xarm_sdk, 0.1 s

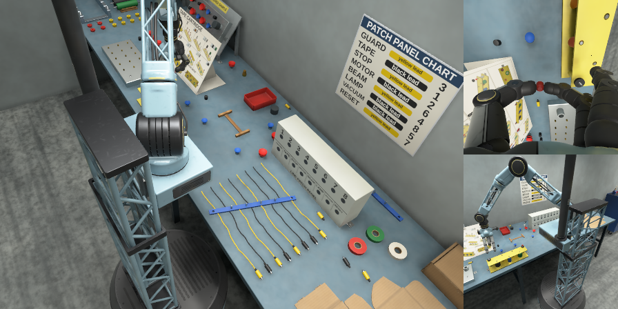R 417 601 166, 0 0 -100, -98 20 0, 11, tips 0 -20 157, 30 100 174, 0 15 160, -30 101 173. Base. Camera -230 -698 1228, 41 51 -76, 82 -58 6
arm.set_servo_cartesian([417.5, 600.6, 166.3, -179.8, -0.1, -101.6])
arm.set_gripper_position(61)
arm.move_thumb(0.0, -19.6, 157.4)
arm.move_index(30.3, 100.3, 173.7)
arm.move_middle(0.0, 14.6, 159.6)
arm.move_ring(-30.3, 101.1, 173.4)
base.move(0.0, 0.0, 0.0)

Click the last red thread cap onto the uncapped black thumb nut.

arm.set_servo_cartesian([366.4, 632.5, 146.9, -179.9, 0.0, -101.5])
arm.set_gripper_position(0)
arm.move_thumb(0.0, -17.1, 156.5)
arm.move_index(30.3, 99.9, 173.8)
arm.move_middle(0.0, 10.3, 157.8)
arm.move_ring(-30.3, 100.7, 173.6)
base.move(0.1, 0.0, 0.0)
